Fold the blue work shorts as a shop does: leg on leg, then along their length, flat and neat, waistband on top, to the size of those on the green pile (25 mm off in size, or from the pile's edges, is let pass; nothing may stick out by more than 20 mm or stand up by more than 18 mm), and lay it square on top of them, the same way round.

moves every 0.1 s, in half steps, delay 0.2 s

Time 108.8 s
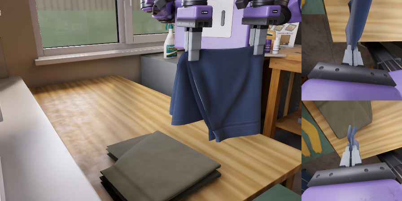C519 R527528412500600500464500593008e503484491 L579528432501600500463500593007e662481430

R471500498498510498500 L480500477498512500500
R467500499498512498500 L478500473500512500500
R467500499498514500500 L475500469500514500500
R465500497498516500500 L473500468498516500500
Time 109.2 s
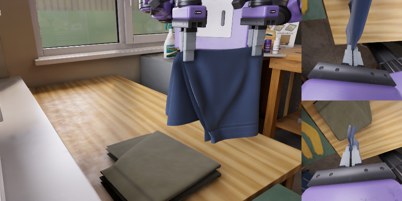C519 R523528411500600499468501595008e501484491 L576528429500600499469501595007e660479428

R463500497498518500500 L473500466496518501500
R461500496498518498500 L470500464496518501500
R459500498498518498500 L466500461496518499500
R457500496496520499500 L463500459496520499500
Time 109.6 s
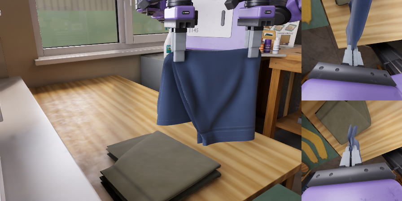C519 R517528411500600498478502598008e498485492 L571528423500600499478501598007e656476426

R455500497494520501500 L461500457494520499500
R453500497494522501500 L461500455494522501500
R455500497494522501500 L458500452492522501500
R455500497492524499500 L456500450492524501500
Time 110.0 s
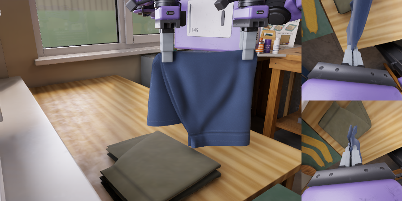C519 R509529410500600496490504599008e494486494 L565529415501600496490504599007e649472424

R455500497492524499500 L454500450490524500500
R453500497490526500500 L452500449490524502500
R453500495490524502500 L450500449490524502500
R453500495488526502500 L447500447488526502500
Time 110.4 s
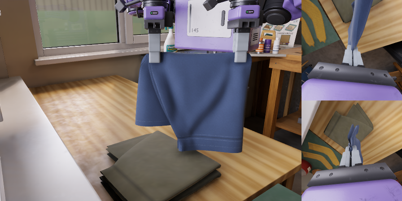C519 R502529409500600491504509600008e489487496 L557529407500600492505508600007e641469421

R455500495488526502500 L447500447486526502500
R455502495488526502500 L445500446486526504500
R455502495488526502500 L443500446486526504500
R455500495486526504500 L441500446486526504500
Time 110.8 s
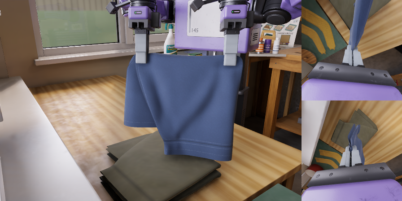C519 R492529408496599484522517596008e483489499 L546529396497599484522516596007e630467419

R457500494484526504500 L441500446484526504500
R457500494485526506500 L441500446483526507500
R459502494485524506500 L439500447483526509500
R461500494485524506500 L440500448483526509500
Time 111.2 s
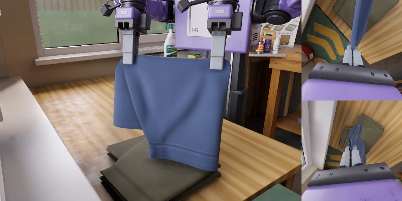C519 R484530407491597476536525590008e478491502 L536530387492597477536524590006e622467418

R460500492485524508500 L440500448485524508500
R462500492485524508500 L440500450483524509500
R464500491485524508500 L440498450483524511500
R464500491485524510500 L440500452483524511500
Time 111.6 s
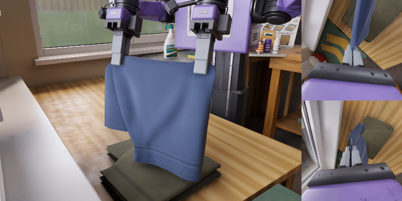C519 R478530406483594471546534582008e476492504 L526530379484595472546532583006e616469417

R464500491485522510500 L440498454484522513500
R468500489486522512500 L441500456484522513500
R468500489484520513500 L443498456484522513500
R470500488486520512500 L445498458484520513500
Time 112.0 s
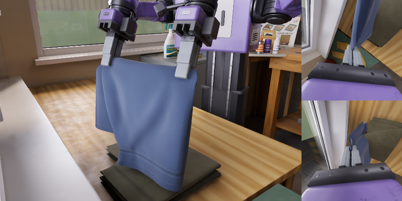C519 R471530404472590465556545570008e474494505 L514531369473590465556544571006e608473417

R470500490486518512500 L448500461486520514500
R472500490488518512500 L448500465486518514500
R474500490486518512500 L450500465486516514500
R474500490488516512500 L452498467486514514500
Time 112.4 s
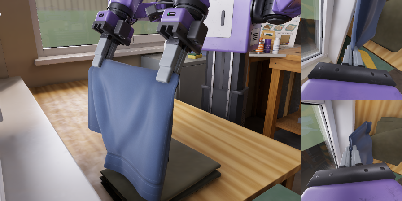C519 R466531402463585462559553561008e474495505 L506531363463585463560552561006e604476417

R476500489488514512500 L455498468488514514500
R476498489490512512500 L457498472488514514500
R478500489490512512500 L462498475490512512500
R478500489492508511500 L468500478490508512500
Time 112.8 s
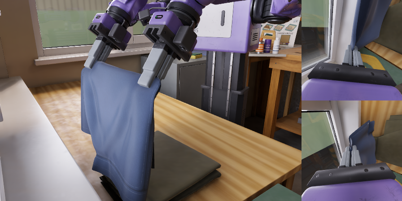C519 R461531400452578460560563550008e475496504 L496531357452578460560562550006e597482417

R478500489492506511500 L473498482492504511500
R480498489493502509500 L476498486492502511500
R482498491493502507500 L480496489493500509500
R489498494495500505500 L489498494
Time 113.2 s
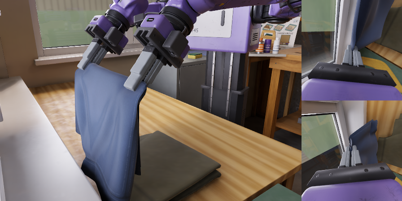C519 R457531398446573459558568544008e476496504 L491531354446574459558568545006e594485417

hold
L500498500
R500498502
hold
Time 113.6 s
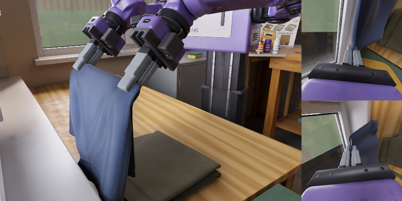C519 R455531397444571457556571543008e476497503 L489531353444571457556570543006e593486418

L500498500498502500500
hold
hold
hold
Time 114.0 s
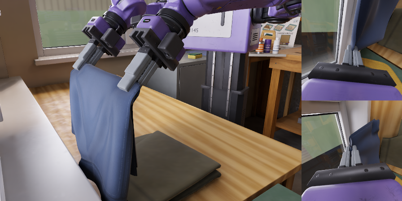C519 R455531397444571457556571543008e476497504 L489531353444571457557570543006e592486418

hold
hold
hold
hold
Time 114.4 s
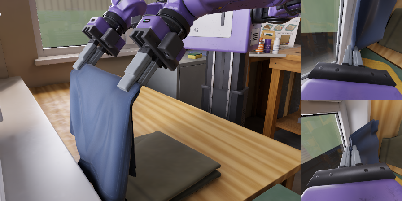C519 R455531397444571457556571543008e476497504 L489531352444571457557570543006e593486418

hold
hold
hold
hold
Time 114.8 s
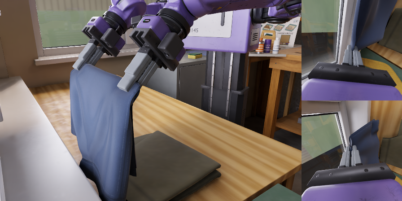C519 R455531397444571457556571543008e476497504 L489531352444571457557570543006e593486418

hold
hold
hold
hold
